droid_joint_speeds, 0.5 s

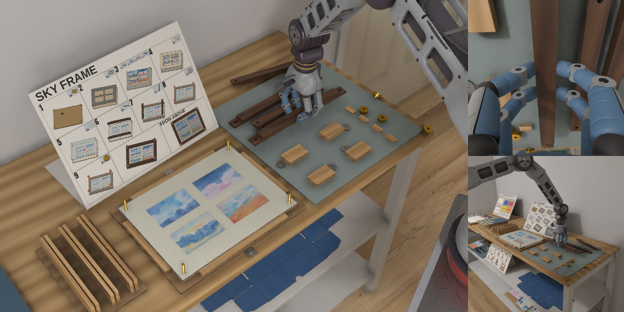R joints 35 65 78 1 36 -15, 724 -378 854, 1 0 -100, 94 -35 1, 19, tips 18 -17 145, 18 18 146, -18 18 146, -18 -18 145. Torso joints 560. Base. Camera 273 749 1919, 35 -60 -72, -86 -50 0

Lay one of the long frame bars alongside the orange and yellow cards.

[-0.34, -0.25, 0.58, 0.00, -0.34, 0.34, 0.96, 0.000, 0.000, 0.000, 0.000, 0.000, 0.000, 0.000, 0.000, 0.000, 0.000, 0.000, 0.000, 0.000, 0.000, 0.000, 0.000]
